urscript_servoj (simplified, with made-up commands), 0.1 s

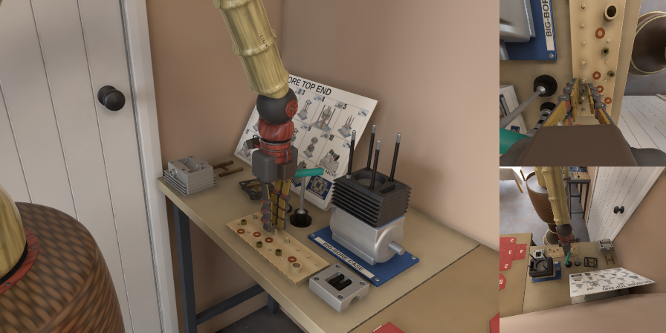R joints 7 33 37 83 0 27 97, 606 -68 37, 0 0 -100, -97 25 0, 18. Torso joints 265. Base. Camera -58 -507 562, 71 54 -44, 61 -79 0
servoj([0.1199, 0.5712, 0.6415, 1.4436, 0.0073, 0.4791, 1.7016])
rq_move(220)
set_torso([0.265])
set_base([0.000, 0.000, 0.0000])

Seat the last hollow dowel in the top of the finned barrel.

rq_move(255)
